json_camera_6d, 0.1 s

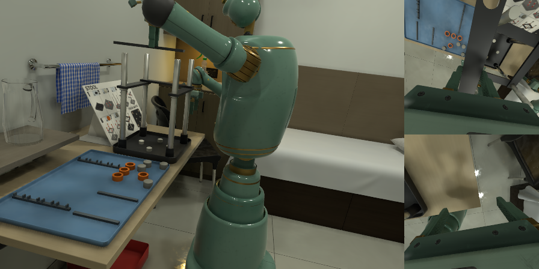R -50 -143 1577, -11 95 29, 19 -27 95, 110. L -183 -341 1013, -12 95 29, 10 -27 96, 41. Base. Camera 1231, 11 -95 -29
{"right": {"position": [-0.050, -0.143, 1.577], "rotation": [-0.976, -0.163, 0.147, 0.187, -0.268, 0.945], "gripper": 0.110}, "left": {"position": [-0.183, -0.341, 1.013], "rotation": [-0.988, -0.142, 0.061, 0.098, -0.275, 0.957], "gripper": 0.041}, "base": [0.000, 0.000, 0.000]}

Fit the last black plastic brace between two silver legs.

{"right": {"position": [-0.050, -0.143, 1.577], "rotation": [-0.976, -0.163, 0.147, 0.187, -0.266, 0.945], "gripper": 0.110}, "left": {"position": [-0.185, -0.343, 1.044], "rotation": [-0.977, -0.161, 0.139, 0.179, -0.267, 0.947], "gripper": 0.002}, "base": [0.000, 0.000, 0.000]}
